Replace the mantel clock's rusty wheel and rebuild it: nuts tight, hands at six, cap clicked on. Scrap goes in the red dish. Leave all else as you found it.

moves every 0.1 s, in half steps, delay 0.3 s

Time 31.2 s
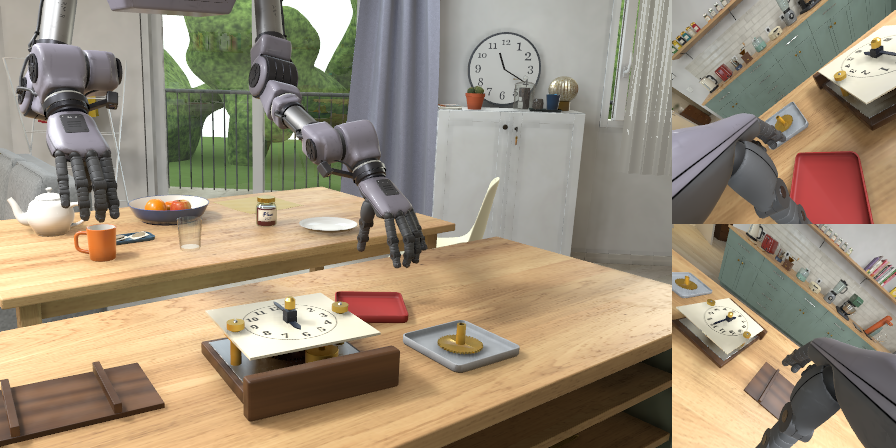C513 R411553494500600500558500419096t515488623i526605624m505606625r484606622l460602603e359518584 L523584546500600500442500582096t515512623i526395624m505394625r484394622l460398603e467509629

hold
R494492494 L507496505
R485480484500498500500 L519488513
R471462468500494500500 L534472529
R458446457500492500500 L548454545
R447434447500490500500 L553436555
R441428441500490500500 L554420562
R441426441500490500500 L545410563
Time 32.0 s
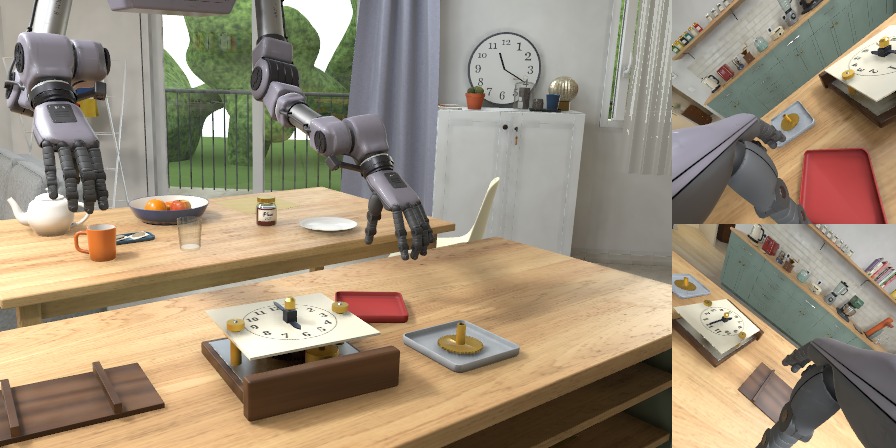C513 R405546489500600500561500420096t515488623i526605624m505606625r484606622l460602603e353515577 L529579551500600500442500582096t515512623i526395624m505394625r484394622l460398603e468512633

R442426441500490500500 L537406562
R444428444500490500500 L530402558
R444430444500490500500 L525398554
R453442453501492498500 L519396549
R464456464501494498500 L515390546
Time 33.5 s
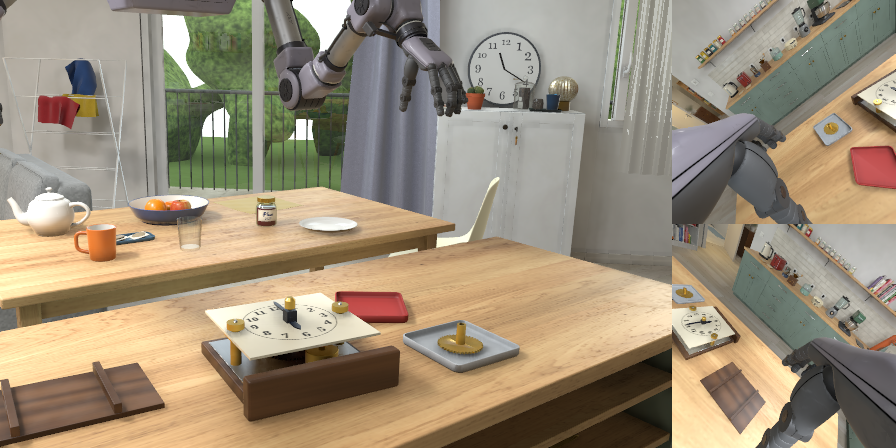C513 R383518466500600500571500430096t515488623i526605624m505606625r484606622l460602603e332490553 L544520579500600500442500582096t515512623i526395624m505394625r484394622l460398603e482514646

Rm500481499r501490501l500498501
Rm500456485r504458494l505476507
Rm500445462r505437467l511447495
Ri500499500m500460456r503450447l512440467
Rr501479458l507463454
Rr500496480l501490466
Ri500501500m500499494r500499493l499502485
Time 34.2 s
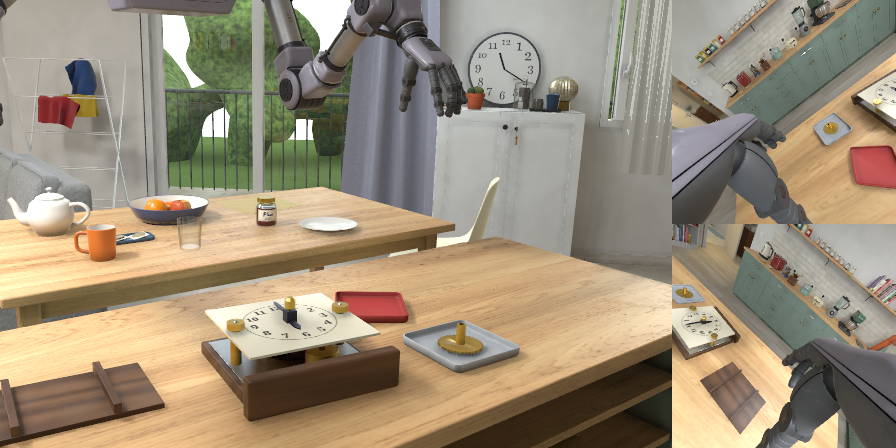C513 R383518466500600500571500430076t515488623i526605624m505552599r489549602l469560606e332490553 L544519579500600500442500582096t515512623i526395624m505394625r484394622l460398603e482514646

Rm500500495r500500495l500501494
R500502500r500501496 L500502500
R500510500e498510499 L500512500e500512500
R500522500e498524499 L500524500e500524500
R499536502e498536499 L500536500e501536498
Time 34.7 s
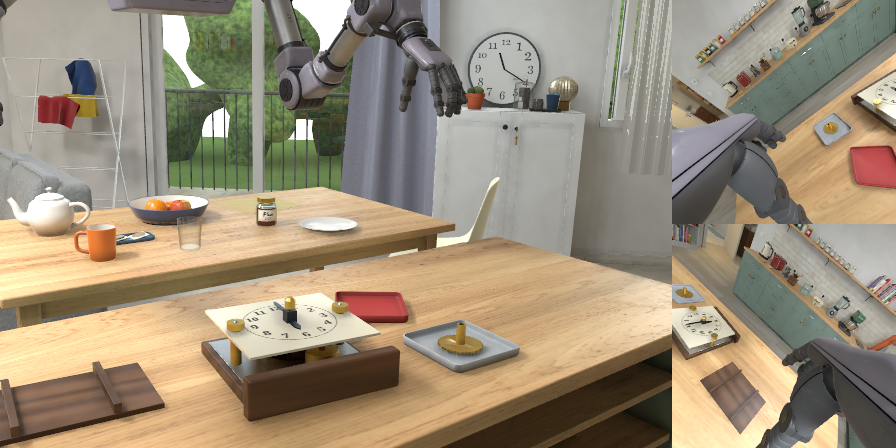C513 R383518466500600500571500430072t515488623i526605624m505544575r489540567l473538561e332491553 L544519579500600500442500582096t515512623i526395624m505394625r484394622l460398603e482514646

R500544500e500542500 L500542500e500542500
R500554500e501548503 L500552500e497546503
R500554500e501548503 L500554500e497548503
R500550500e501548503 L500552500e499546504
R500544500e500544500 L500544500e499544502
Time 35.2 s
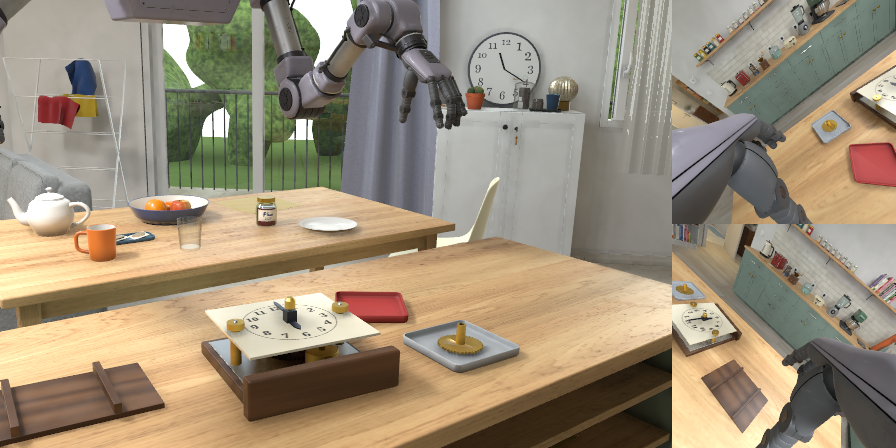C513 R383526466500600500571500430071t515488623i526605625m505544574r489540566l473538560e332500553 L544528579500600500442500582096t515512623i526395624m505394625r484394622l460398603e482523646

R500540500e500542500 L500540500e500544500
R500540500e500542500 L500540500e501542498
R501542498e500542500 L500542500e500542500
R500542500e500542500 L500542500e500542500
R500542500e500542500 L500542500e500542500
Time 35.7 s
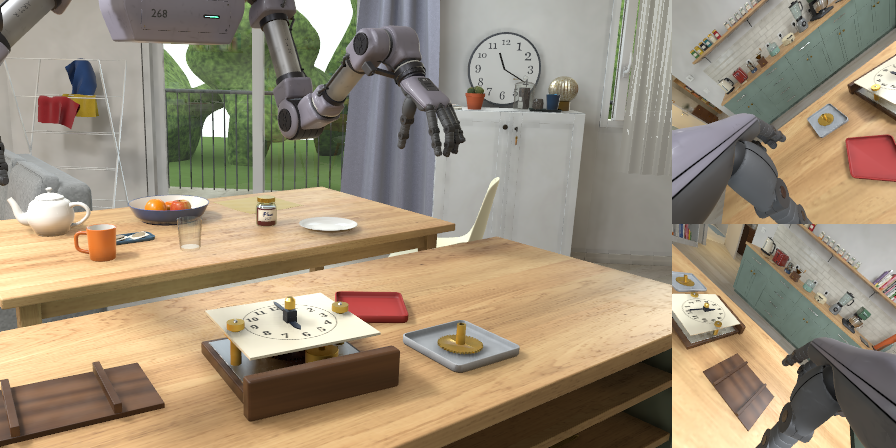C513 R383538466500600500571500430071t515488623i526605625m505544574r489540566l473538560e332511554 L544540579500600500442500582096t515512623i526395624m505394625r484394622l460398603e482535647

R500540500e498542499 L500540500e501542498
R500542500e498542499 L500542500e500542500
R500542500e498542499 L500540500e500542500
R500544500e500544500 L500544500e500542500
R500542500e500544500 L500542500e500544500
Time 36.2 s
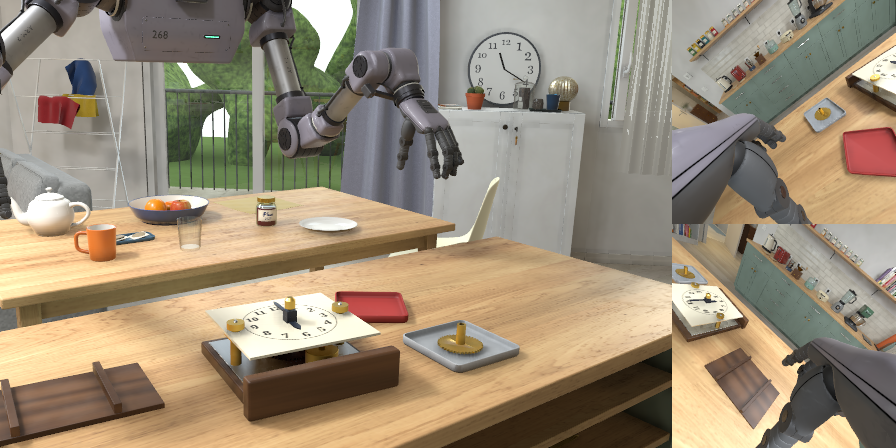C513 R383549466500600500571500430071t515488623i526605625m505544574r489540566l473538560e332522554 L544551579500600500442500582096t515512623i526395624m505394625r484394622l460398603e482546647

R500544500e498544499 L500546500e500546500
R500544500e498544499 L500544500e501544498
R500540500e498542499 L500540500e501542498
R500532500e497540497 L500532500e504540495
R500520500e497528497 L500520500e504530495
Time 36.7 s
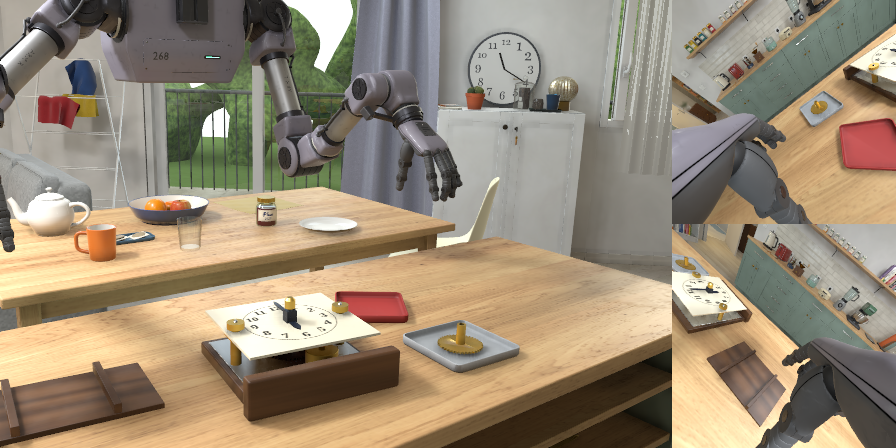C513 R383560466500600500571500430071t515488623i526605625m505544574r489540566l473538560e332533554 L544562579500600500442500582096t515512623i526395624m505394625r484394622l460398603e482557647

R500510500 L500510500
hold
L500502500
hold
hold
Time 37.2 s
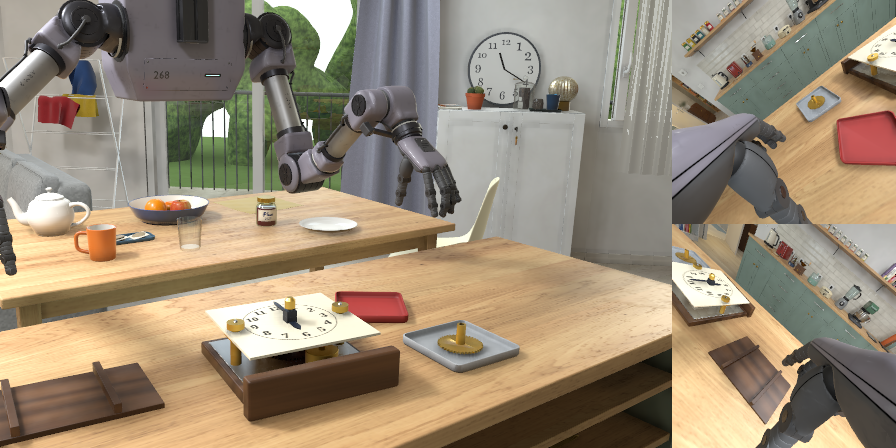C513 R383566466500600500571500430071t515488623i526605625m505544574r489540566l473538560e331539553 L544568579500600500442500582096t515512623i526395624m505394625r484394622l460398603e482563646

hold
B500499506
B499497517
B498495531
B497493544
B496492556
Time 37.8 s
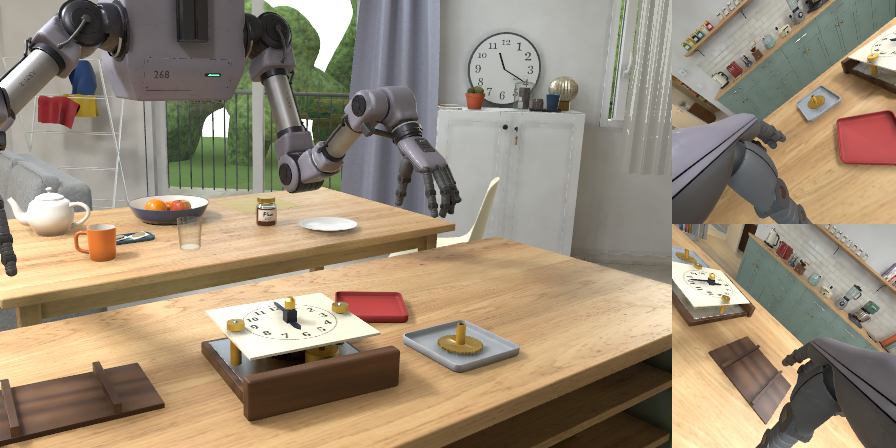C513 R384566466500600500572500431071t515488623i526605625m505544574r489540566l473538560e333539552 L544568580500600500441500581096t515512623i526395624m505394625r484394622l460398603e482563647

B495490566
R500500500 B495489573
B495488577
B495487579
B495487578
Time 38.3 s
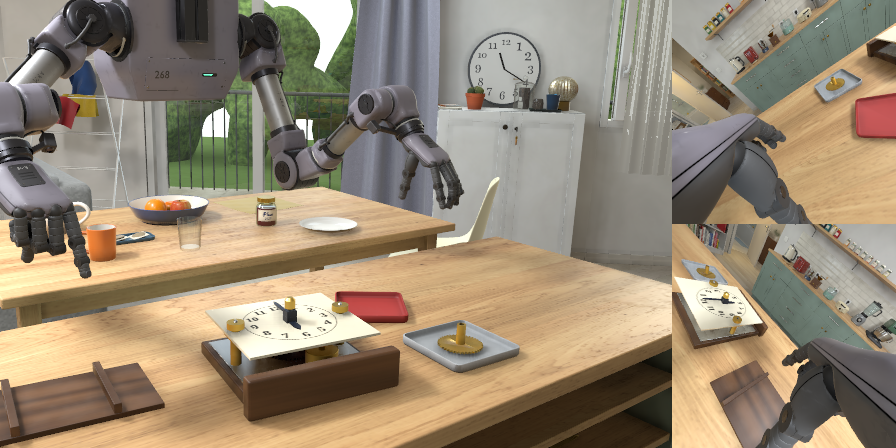C513 R414566464500600500584500445071t515488623i526605625m505544574r489540566l473538560e350539537 L551568606500600500427500569096t515512623i526395624m505394625r484394622l460398603e476563662

B495488578
B495489572
B496490563
B497491554
B497493543
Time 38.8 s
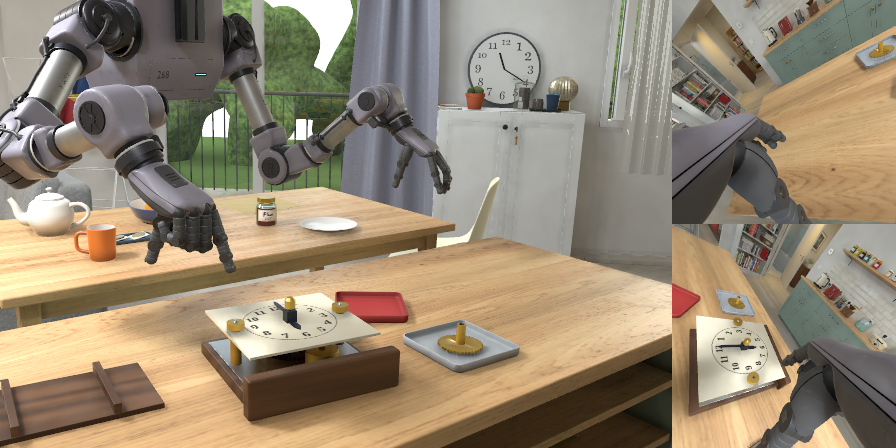C513 R459566471500600500595500470071t515488623i526605625m505544574r489540566l473538560e376539524 L551568645500600500411500546096t515512623i526395624m505394625r484394622l460398603e464563678

B498496529
B499498515
hold
hold
hold
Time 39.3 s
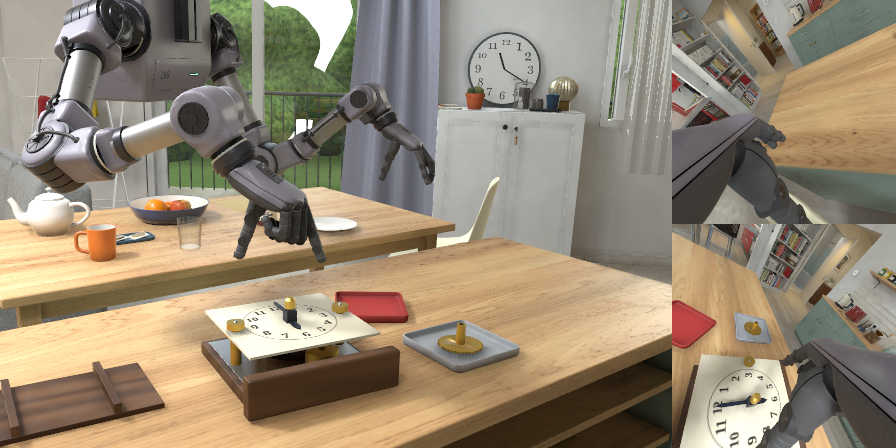C513 R483566481500600500599500486071t515488623i526605625m505544574r489540566l473538560e391539520 L546568667500600500405500531096t515512623i526395624m505394625r484394622l460398603e457563685

hold
hold
hold
R500502500t500502501i500498501
R500506500t500505501i499495501
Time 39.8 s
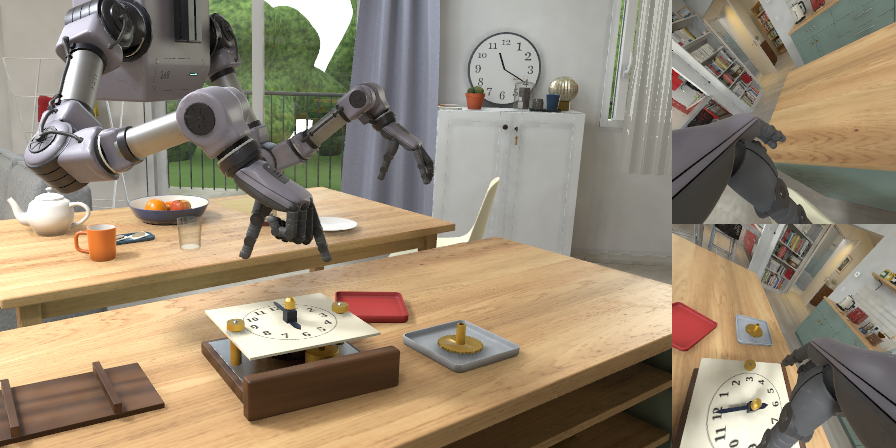C513 R483566480500600500599500486071t515488623i526605625m505544574r489540566l473538560e390539520 L546568667500600500405500531096t515512623i526395624m505394625r484394622l460398603e457563684

R502510501t500508501i499492501
R502512501t500510501i499490500
R502512501t500512501i499490500
R502514501i499490495
R502516501i499490491
R502518501t500501496i500490487
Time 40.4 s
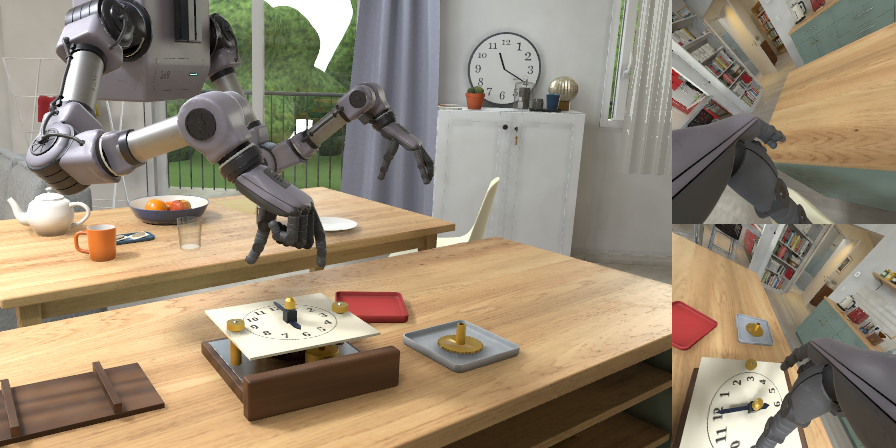C513 R484569481500600500599500486053t515499626i525592626m505544574r489540566l473538560e391540521 L546568667500600500405500531096t515512623i526395624m505394625r484394622l460398603e457563684

R502518501t500505492i499491489
R504520501t500508488i499491493
R504520501t500509486i499492497
R504518501t500509490i500497499
R502516501t500510495i500497500
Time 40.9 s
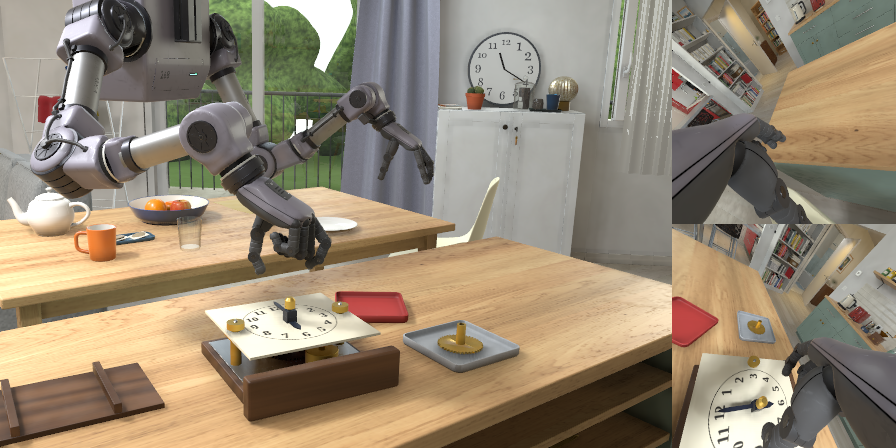C513 R484573481500600500599500486034t515510618i523575610m505544574r489540566l473538560e392542523 L546568667500600500405500531096t515512623i526395624m505394625r484394622l460398603e457563684

R502516501t500503501i500495499l500500499
R502514501t501513497i499484494m500500498r500500498l500500498
R502512501t500502499i500500501m500500501r500500501l500500499
R500510500t500505498i500499500m500499500r500500501
R500510500t500497501i501508503m500500501r500500501l500500501
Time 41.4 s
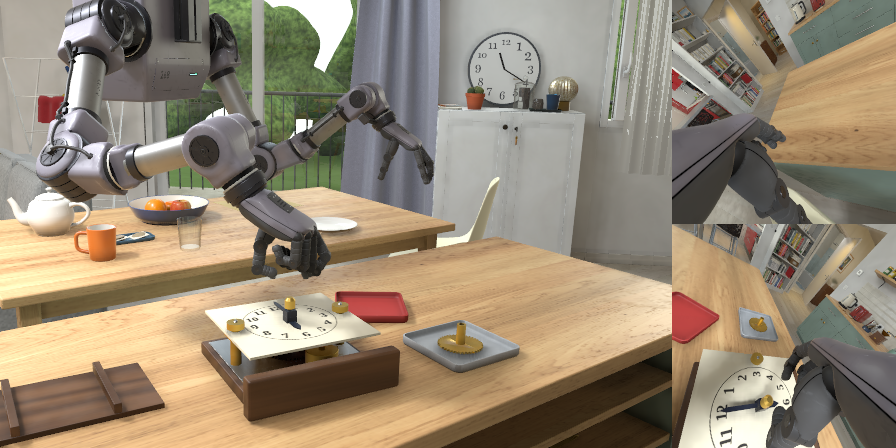C513 R485578481500600500599500486017t516522609i523564608m505544574r489540566l473538559e393544525 L546568667500600500405500531096t515512623i526395624m505394625r484394622l460398603e457563684

R500508500t500498501
R501508503
R500508500
R500508500i500501500
hold
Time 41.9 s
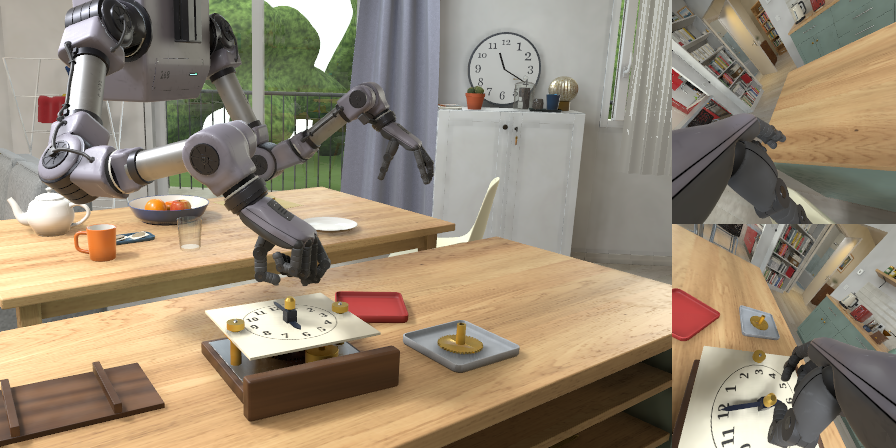C513 R485580481500600500599500486017t516524608i523569610m505543574r489540566l473538559e393545525 L546568667500600500405500531096t515512623i526395624m505394625r484394622l460398603e457563684

hold
hold
R498516499t500504500i500496500
R498532499t500505500i500495500
R497538501i500495500
R499530502i500495500
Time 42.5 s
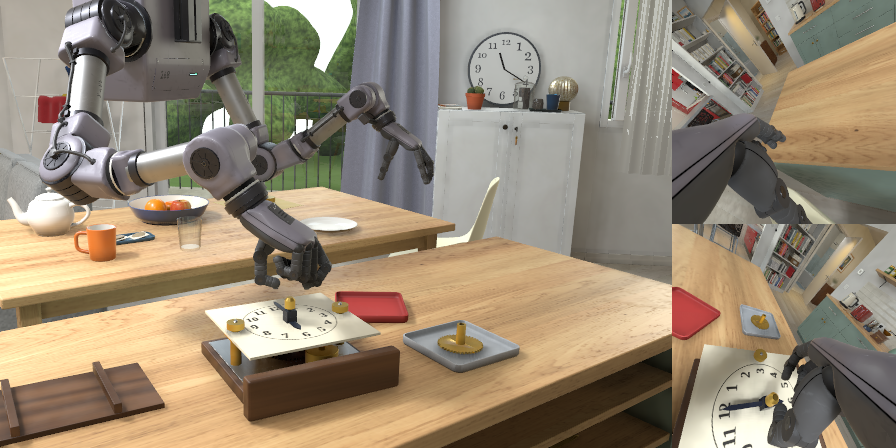C513 R485582481500600500599500486017t516524608i523569610m505543574r489540566l473538559e393546526 L546568667500600500405500531096t515512623i526395624m505394625r484394622l460398603e457563684

R500516500i500495500
Rt500501500i500495500
Rt500502500i500495500
Rt500504500i500499500
Rt500504500i500501500
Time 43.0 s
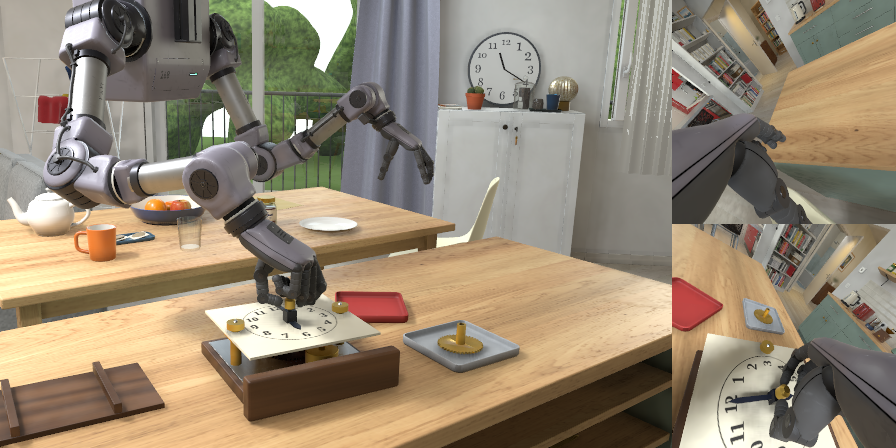C513 R485588481500600500599500486008t516529608i522561610m505543574r489540566l473538559e394547528 L546568667500600500405500531096t515512623i526395624m505394625r484394622l460398603e457563684

Rt500504500
Rt500505498i499493497
Rt502517490i498480487m500500497r500500497l500500498
Rt505528481i498472477
Rt506530478i498471474m500500497r500500497l500500497
R500494500t507531478i498470474m500500497r500500497
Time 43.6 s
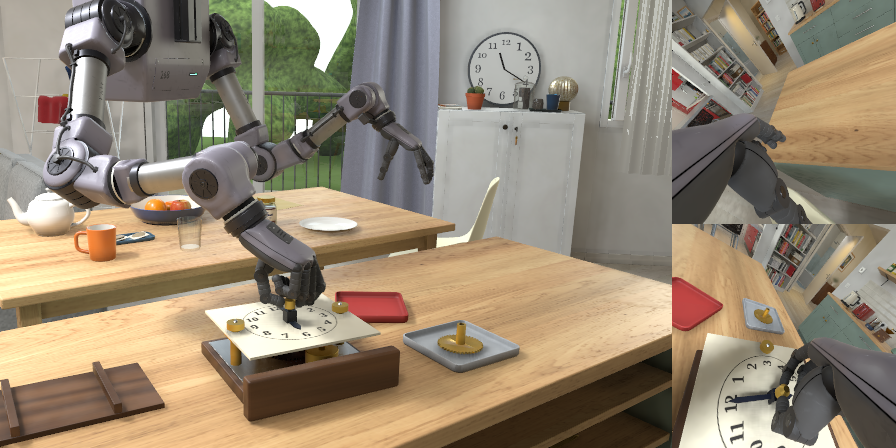C513 R485588481500600500599500486003t516533608i522559610m505543574r489540566l473538559e394547528 L546568667500600500405500531096t515512623i526395624m505394625r484394622l460398603e457563684

R500490500i498470473m500500497r500500497l500500498
R500484500m500500497r500500497l500500498
R502478501i498469472m500500497r500500497l500500498
R503474499
R502486501t506527480i497469473m500500497r500501497l500501498
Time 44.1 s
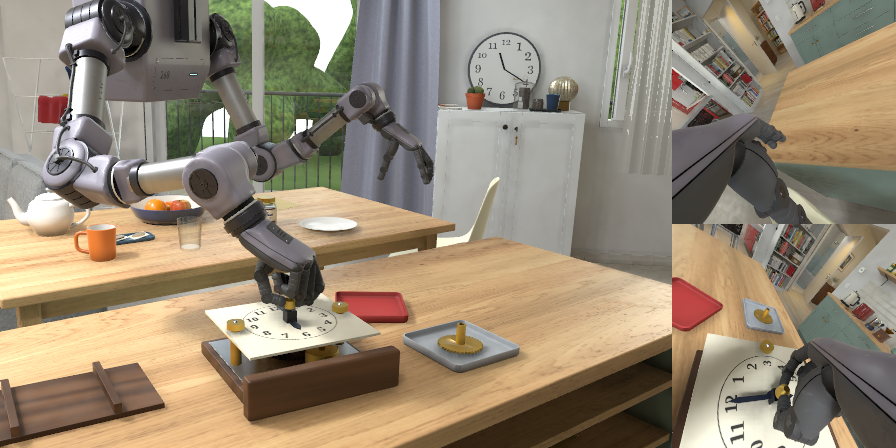C513 R484588481500600500599500486001t515536608i522560610m505544569r489540561l473538556e393547528 L546568667500600500405500531096t515512623i526395624m505394625r484394622l460398603e457563684

Rt506524483i498470476m500500497l500501498
Rl500501498
R498500499m500501498r500501499l500501498
hold
R500498500
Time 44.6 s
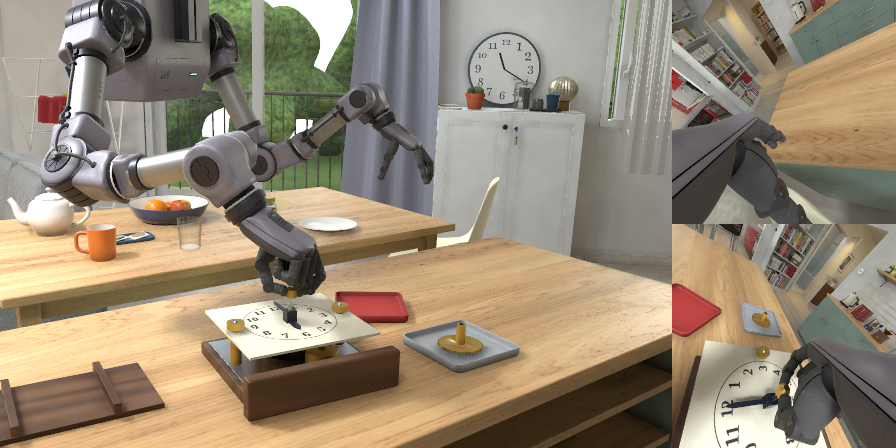C513 R485584481500600500599500486000t515536608i522560610m505544564r488541557l473539553e393546527 L546568667500600500405500531096t515512623i526395624m505394625r484394622l460398603e457563684

R500490500
R501482504
R498482523
R498490546
R498508576
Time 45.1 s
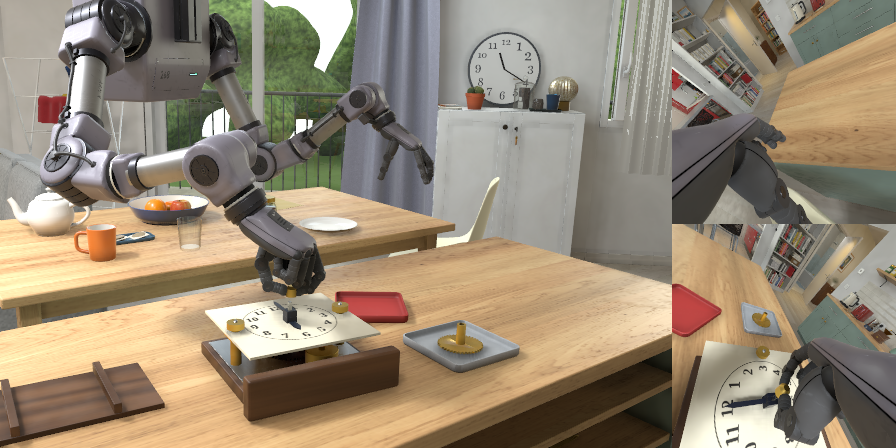C513 R485582481500600500599500486001t515536608i522560610m505545563r488542556l472539551e393546526 L546568667500600500405500531096t515512623i526395624m505394625r484394622l460398603e457563684

R499522597501500498500t507526482i498470474r500501500l500501500
R498536607t507528479i498468471
R496542607501500498500
R497550605
R498558601
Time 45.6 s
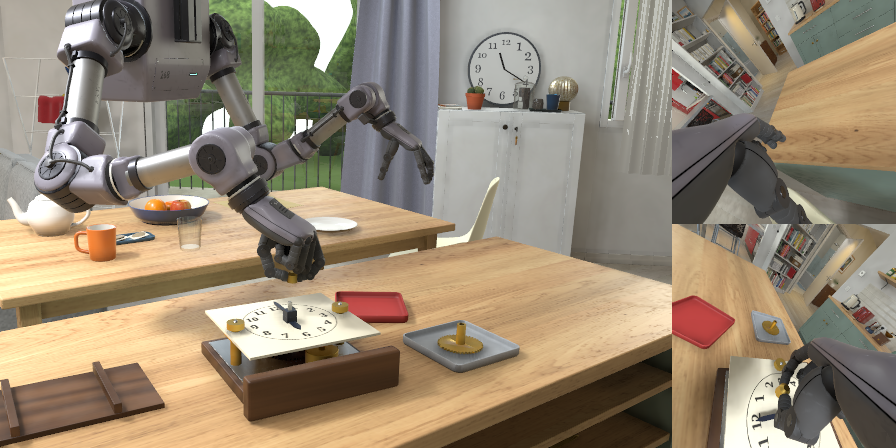C513 R484583498501600500599499486001t515536608i522560610m505545563r488542556l472540551e387554535 L546568667500600500405500531096t515512623i526395624m505394625r484394622l460398603e457563684

R500568596
R499574587501500498500
R498574565
R497572544
R500556519
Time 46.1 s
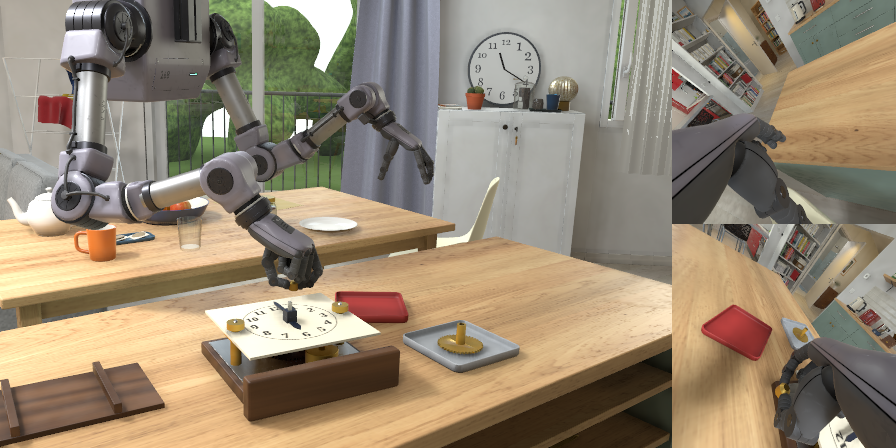C513 R484598524502600500599499486001t515537608i522560610m505545563r488543556l472540551e386567560 L546568667500600500405500531096t515512623i526395624m505394625r484394622l460398603e457563684

R500538506
R500518500
hold
hold
Rt505522485i498473479
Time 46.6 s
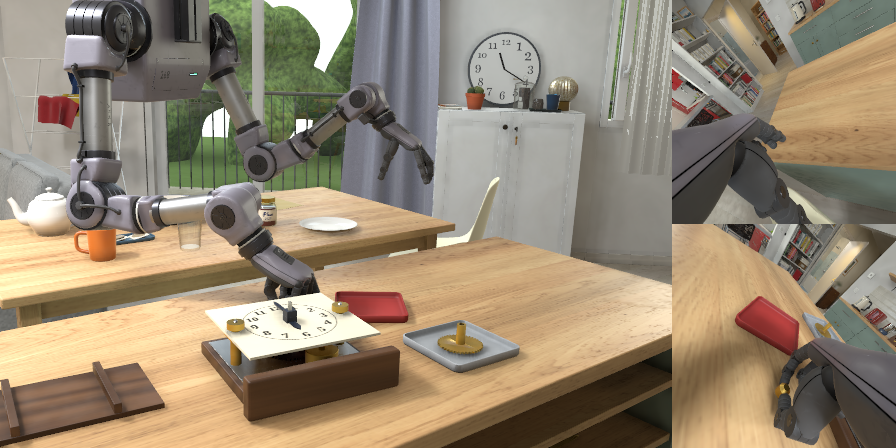C513 R483612532502600500599498486001t515537608i522560610m505545563r488543556l472540551e386570569 L546568667500600500405500531096t515512623i526395624m505394625r484394622l460398603e457563684

R501500498500498500500t502508496i499489495
Rt500499500i500500501
R500500500500500500500i500501500
Ri500502500
Rt500500499i500501499
R500498500t500498499i500503499
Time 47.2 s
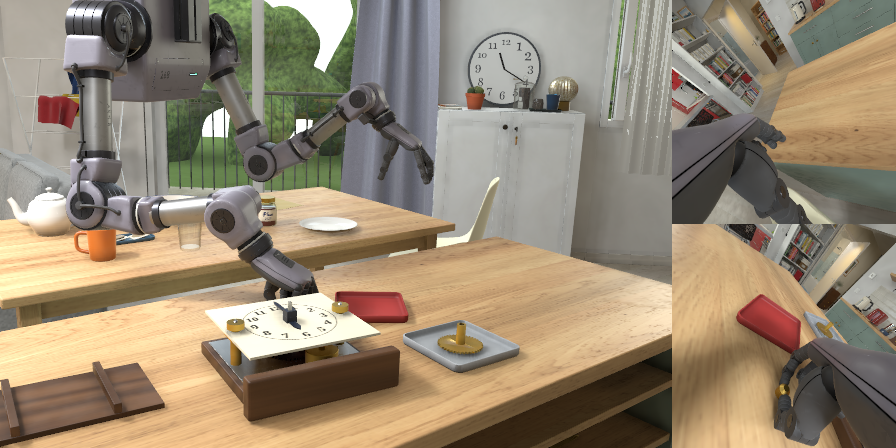C513 R484612531502600500599498486003t514535608i522560611m505545563r488543556l472540551e386569569 L546568667500600500405500531096t515512623i526395624m505394625r484394622l460398603e457563684

R500494500t501492500i501506499m500499503r500499503l500499502
R500478500t501491500i501507499m500499507r500499505l500499504
R501462498t501494501i500503500m500498507r500499505l500499504
R501444490500498500500m500500506r500499505l500499505
R502434477500496500500i500498500m500500505r500499505l500499504
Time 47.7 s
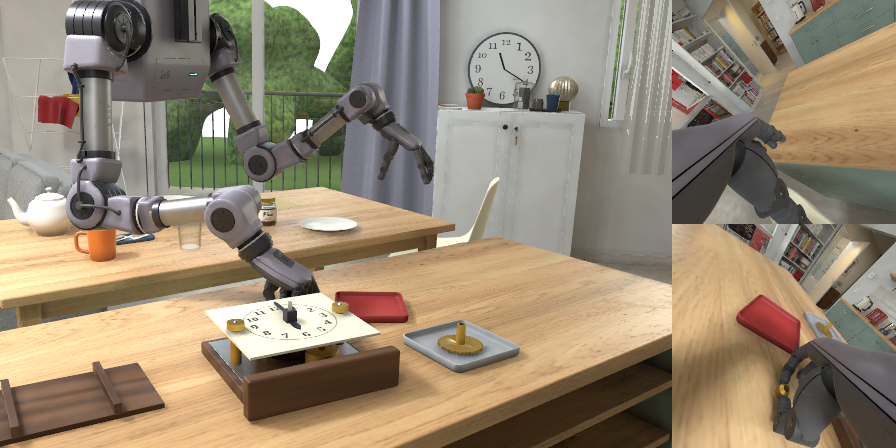C513 R483611532502600500599498486010t515530607i523566610m505544565r488542558l472540552e386569569 L546568667500600500405500531096t515512623i526395624m505394625r484394622l460398603e457563684

R503432450500490500500r500499504l500499504
R503436427499486502500l500499502
R502444411501482503500
R503450408501480503500
R504458406500480500500
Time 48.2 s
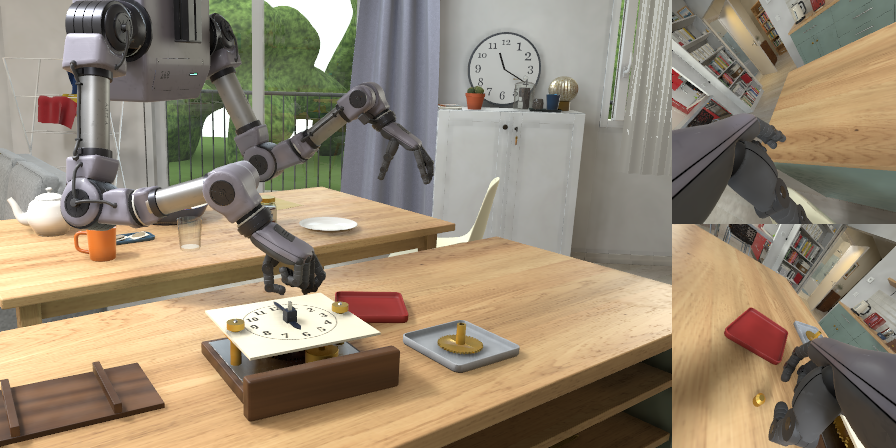C513 R484597525502600500600498491014t516526608i523567610m505543574r489540565l473538559e386565554 L546568667500600500405500531096t515512623i526395624m505394625r484394622l460398603e457563684

R505462404500480500500
R503468401500480500500
R503472401499480502500
R503484408499482502500
R504496423500484500500
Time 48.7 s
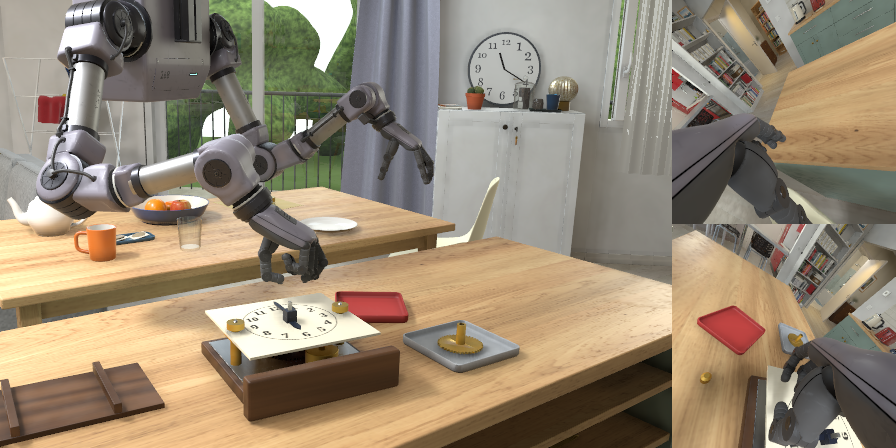C513 R485585501501600500600499508014t516526608i523567610m505543574r489540566l473538559e389550530 L546568667500600500405500531096t515512623i526395624m505394625r484394622l460398603e457563684

R502512448
R501522475498496499500
R499522496
hold
hold
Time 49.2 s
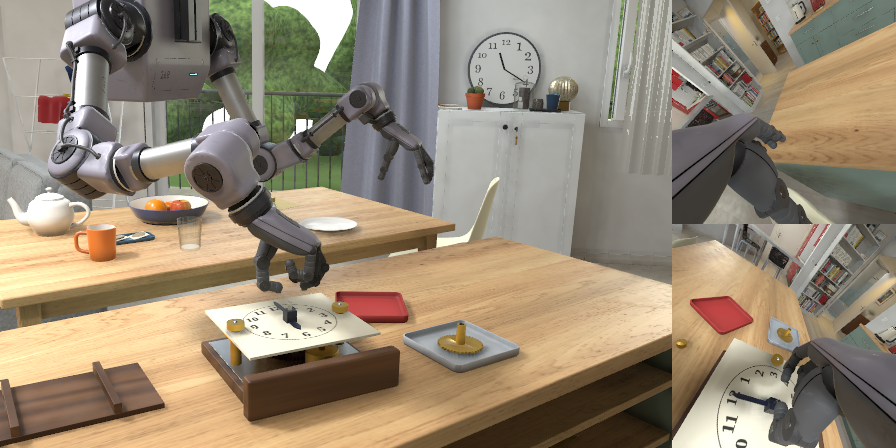C513 R485584482500600501598500521014t516526608i523567610m505543574r489540566l473538559e399542524 L546568666500600500405500531096t515512623i526395624m505394625r484394622l460398603e457563684

hold
R501512498499498502500t500501500i500498500
R501522498t500504500i500495500
R500526500
R500522500t500504500i500495500
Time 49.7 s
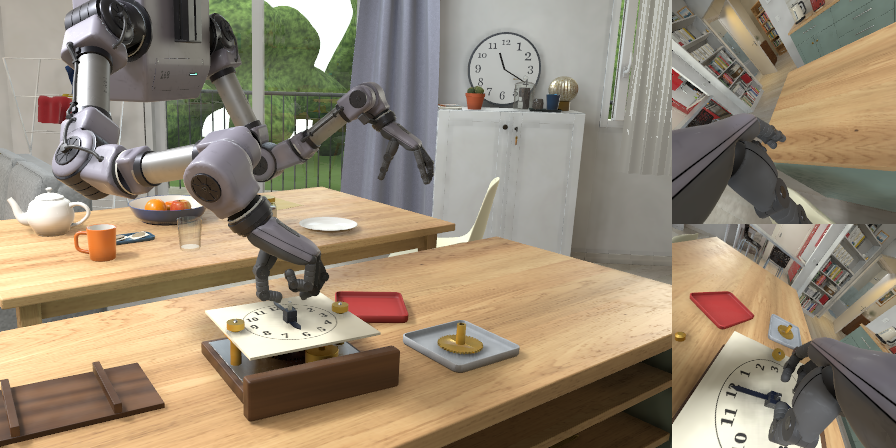C513 R485586482500600500598500522014t516526608i523567610m505543574r489540566l473538559e400543524 L546568667500600500405500531096t515512623i526395624m505394625r484394622l460398603e457563684

R498514499i500495500
R500504500500498500500t500502500i500495500
Rt500502500i500495500
R500500500500500500500t500500499i500498499
Rt501505497i500495496m500500498r500500498l500500498
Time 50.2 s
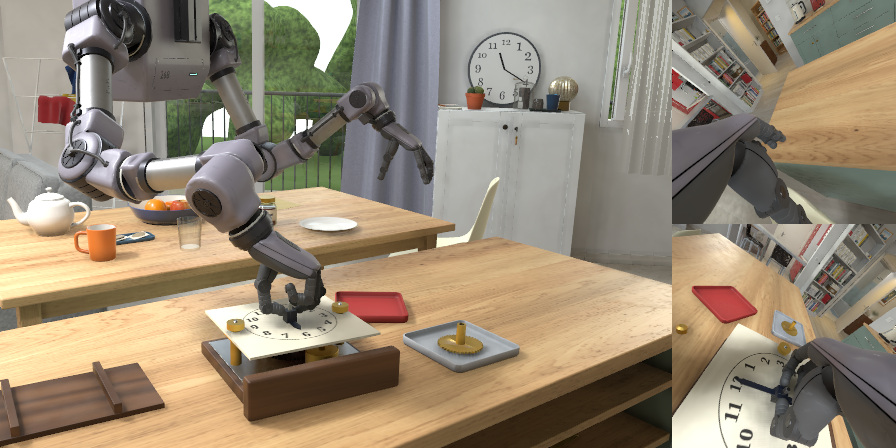C513 R485591481500600500597500522005t516530608i522559610m505543574r489540566l473538559e401544526 L546568667500600500405500531096t515512623i526395624m505394625r484394622l460398603e457563684

Rt501510496i499491494m500500497r500500497
Rt501511495i499490494m500500497l500500497
R500498500t501512496i499489494m500500497r500500497
R500490500m500500497r500500497l500500498
R500480500m500500497l500500498
